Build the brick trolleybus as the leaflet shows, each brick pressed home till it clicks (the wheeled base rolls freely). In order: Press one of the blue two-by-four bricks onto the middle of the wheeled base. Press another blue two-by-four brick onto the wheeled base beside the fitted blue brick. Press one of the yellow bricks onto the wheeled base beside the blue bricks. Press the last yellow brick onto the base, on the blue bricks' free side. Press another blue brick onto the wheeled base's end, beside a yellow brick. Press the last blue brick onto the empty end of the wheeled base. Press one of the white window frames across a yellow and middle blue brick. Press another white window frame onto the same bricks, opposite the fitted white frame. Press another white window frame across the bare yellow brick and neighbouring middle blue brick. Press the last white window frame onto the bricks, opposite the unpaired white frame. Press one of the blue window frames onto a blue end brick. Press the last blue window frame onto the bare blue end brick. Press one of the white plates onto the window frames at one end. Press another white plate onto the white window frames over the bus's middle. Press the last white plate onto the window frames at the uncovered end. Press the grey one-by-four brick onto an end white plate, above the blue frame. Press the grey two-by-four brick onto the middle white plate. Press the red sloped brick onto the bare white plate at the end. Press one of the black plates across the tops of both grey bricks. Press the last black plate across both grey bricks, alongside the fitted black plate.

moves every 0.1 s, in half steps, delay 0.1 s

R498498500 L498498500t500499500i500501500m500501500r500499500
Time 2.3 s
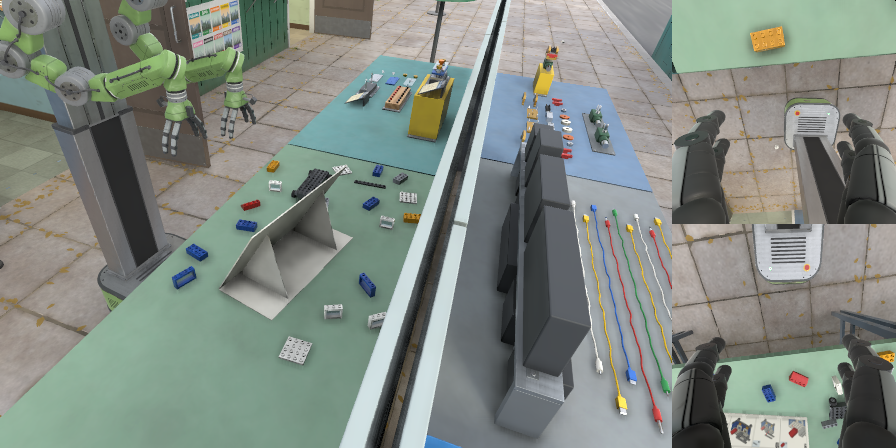C538 R378666567500600500544500590126t518426647i518574647m482574647r482426647e303621565 L410679628500600500456500410126t518574647i518426647m482426647r482574647e338632652

R502496479498504498500t500506500i500494500m500494500r500506500 L512496498500512500500t500494500i500506500m500506500r500494500
R511490449493512495500t500512500i500489500m500489500r500511500e507510495 L533494494500528500500t500488500i500512500m500512500r500488500e513498495
R519482415488518490500t500511500i500489500m500489500r500511500 L557492489500546500500t500489500i500512500m500511500r500488500
R522476388483524487500t500509499i500490499m500490499r500510499 L577488486500560500500t500491500i500511500m500511500r500489500
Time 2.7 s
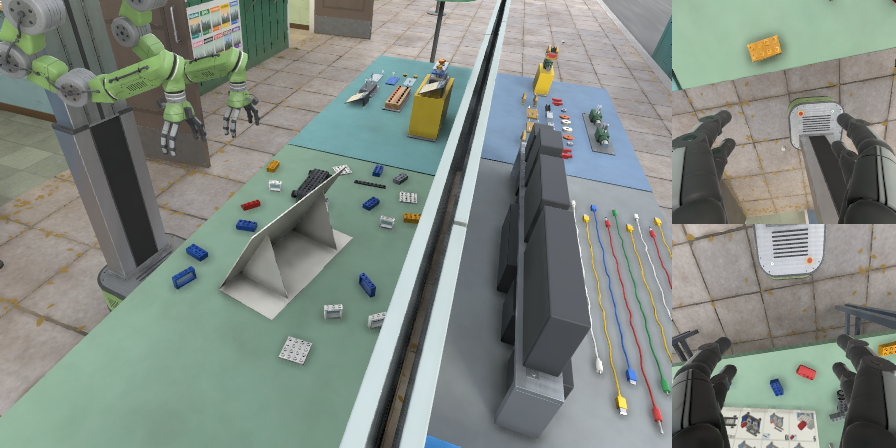C538 R379665559502600497549502587114t518435647i518565647m482565647r482435647e304622565 L414678628500600500443500418113t518565647i518435647m482435647r482565647e341632651

R521472374481528485500t500506500i500489500m500489500r500511500 L588486481500568500500t500494500i500511500m500511500r500489500
R516470371481528485500t500505500i500489500m500489500r500511500 L588486481500570500500t500495500i500511500m500511500r500489500
R511468372483528483500t500505500i500488500m500488500r500512500 L586486484500570498500t500495500i500511500m500511500r500489500
R505464373482528481500t500507500i500489500m500489500r500511500 L585486484500570498500t500493500i500511500m500511500r500489500
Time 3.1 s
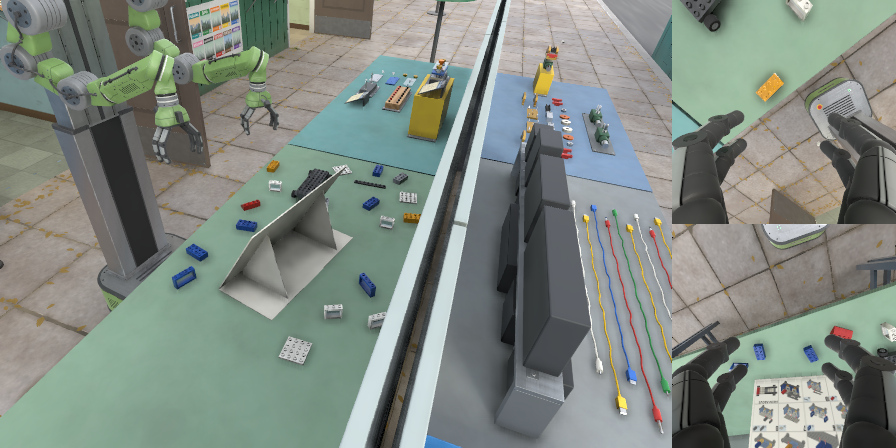C538 R385658528512598482568505573090t518445647i518550647m482550647r482450647e307624560 L436676623499600500408499462089t518555647i518450647m482450647r482550647e364629645

R499462376482528481500t500508500i500489500m500489500r500511500 L585486484500568498500t500492500i500511500m500511500r500489500
R496460379482526481500t500508500i500495500m500495500r500505500 L585484486500570498500t500491500i500512500m500512500r500488500
R490458380484526481500t500509500i500495500m500495500r500505500 L587486486499570496500t500491500i500505500m500505500r500495500
R486456381486526478500t500509500 L586486484499570496500t500491500i500505500m500505500r500495500
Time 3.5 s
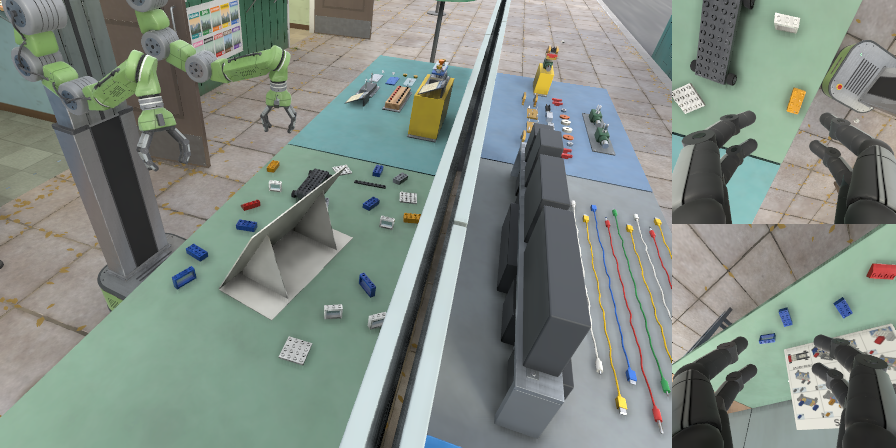C538 R385651505520593469580503560072t518453647i518541647m482541647r482459647e310625556 L453673620499600500400499507068t518546647i518462647m482462647r482538647e378626641

R482454383485526476500t500501500i500494499m500494499r500506499 L581486485500566498500t500492500i500503500m500504500r500497500
R477454386485526476500t500513498i500475495m500475495r500524495 L575488486500560498500t500500499m500503499
R471452391487526474500t500501500i500498500m500498500r500502500e501496471 L561490489500550498500t500490498i500518496m500517496r500482496
R466450396487524474500t500501500i500506501m500506501r500494501 L543492492500538498500t500497500i500501500m500501500r500499500
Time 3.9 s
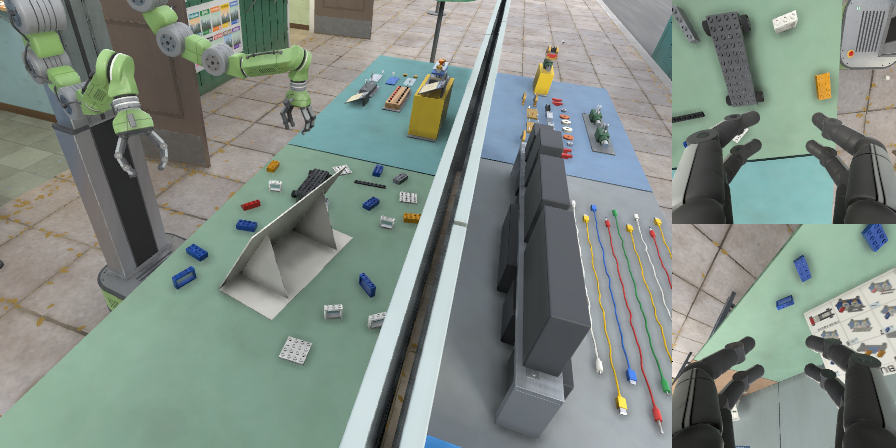C538 R381641479527586456590493543047t518464646i518527645m482527645r482473645e312626549 L470671617499600500414499551057t518539646i518466647m482466646r482534647e395617637

R461448400487522474500 L524494496498522498500t500494500i500506499m500506500r500494499
R457444402487522474500 L506496499499508496500t500501500i500492501m500493501r500508501
R457448412489522474500 L498498500500502498500t500500501m500495501
R457450423491518475500
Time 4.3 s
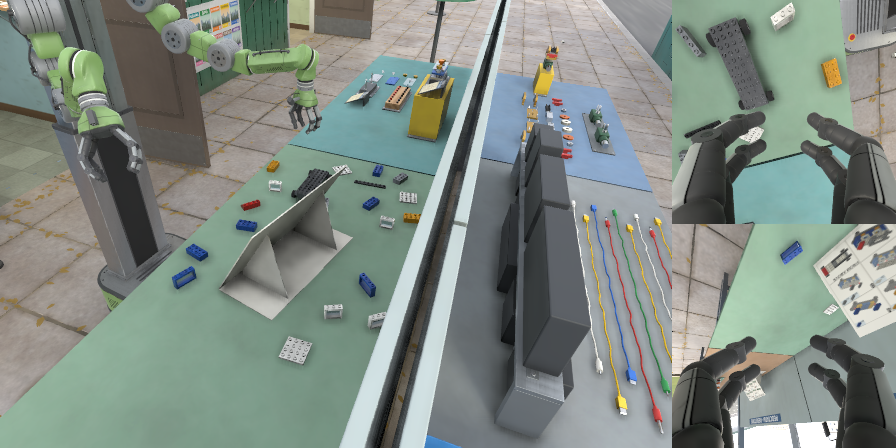C538 R372628454535574443593476527060t518462646i518537647m482537647r482462647e310625540 L475670616500600500422500563049t518534646i518468646m482469646r482532646e401613636

R464460440492514479500
R471470457493510485500 Lm500499500
R483480477496506491500 Lt500500499
R493490493
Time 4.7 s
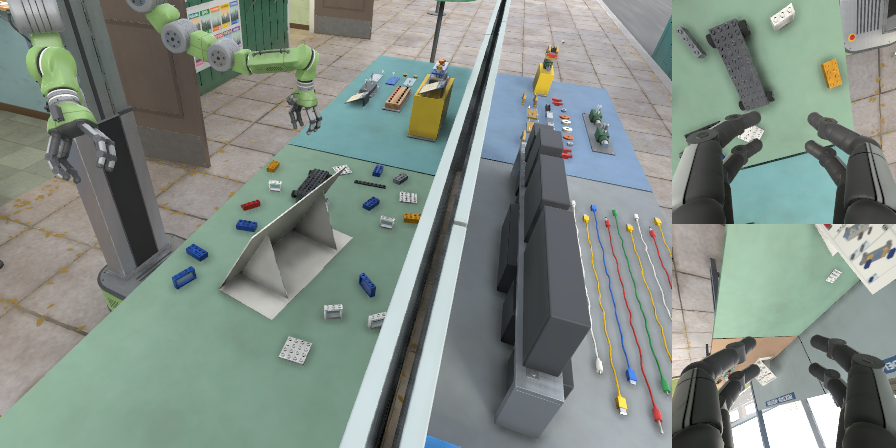C538 R366621444539567437592466521060t518462646i518538647m482538647r482462647e309625536 L475670616500600500422500563052t518534647i518466646m482466647r482534646e401613636

R496498501500502498500
hold
hold
R498498502
L496498501
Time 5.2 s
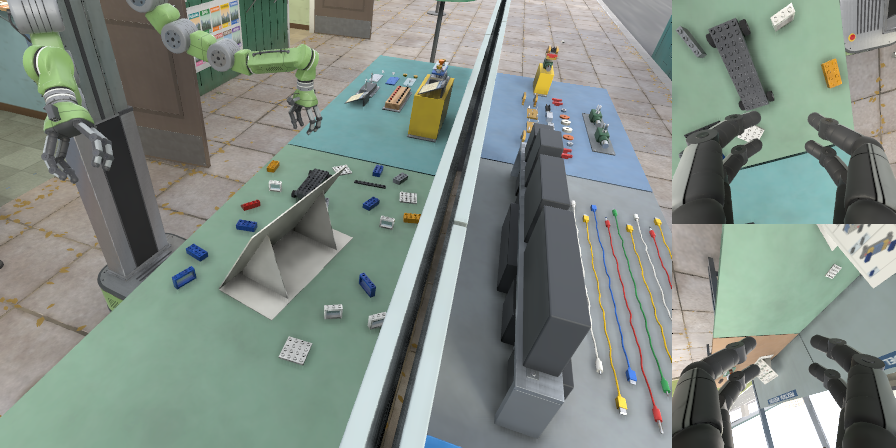C538 R366621444539567437592466520060t518462646i518538647m482538647r482462647e309625536 L475670616500600500422500563052t518534646i518466646m482466647r482534646e401613636

R499498504
R497498505 L496498503
L496498503
hold
R498498500
hold
